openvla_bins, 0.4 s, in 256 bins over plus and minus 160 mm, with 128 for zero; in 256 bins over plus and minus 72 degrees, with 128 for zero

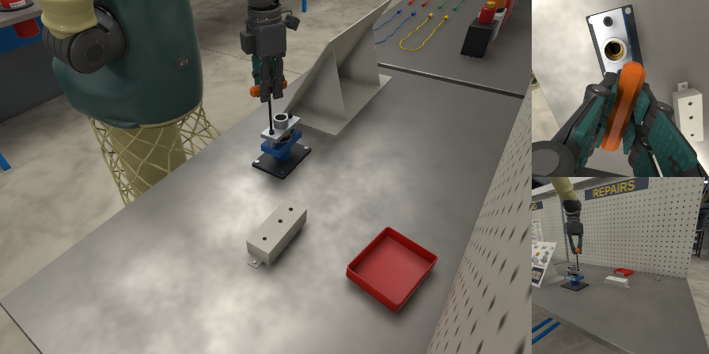R 6 -192 765, 5 74 67, 40 60 -69, 17. Base. Camera 1458, -6 -74 -67

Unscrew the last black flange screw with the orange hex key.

129 130 130 128 128 128 0 128 128 128
